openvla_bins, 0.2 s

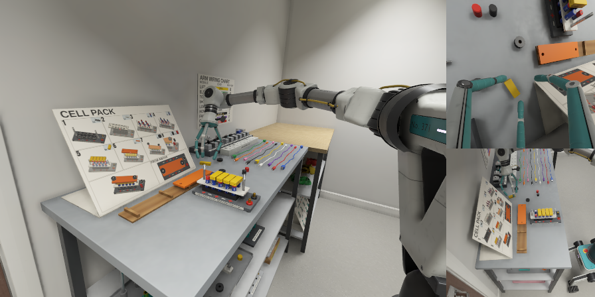R -81 35 906, -11 98 -14, -92 -16 -35, 72, tips 0 -42 199, 37 21 199, -37 22 200. Base. Camera 325, 5 -96 -27

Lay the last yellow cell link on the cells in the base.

127 139 131 128 128 128 104 128 128 128 128 128 128 128 128 128 128 128 128
